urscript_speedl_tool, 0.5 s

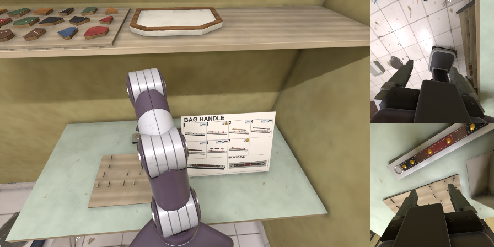R -160 660 549, 0 100 0, 99 0 -10, 80. L -491 604 -83, 0 100 0, 44 0 90, 94. Base. Head -64 47. Camera 786, 0 73 68, 100 0 0

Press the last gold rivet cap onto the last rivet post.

halt
